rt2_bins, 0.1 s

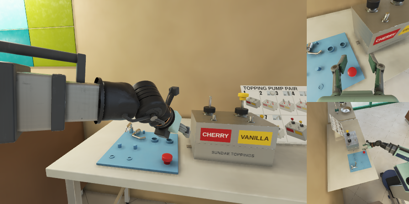R 513 507 909, 31 75 -58, 93 -37 1, 60. Base. Camera 507 38 1100, -16 97 -19, 99 16 1

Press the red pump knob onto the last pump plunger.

0 124 126 119 127 128 129 95 128 128 128
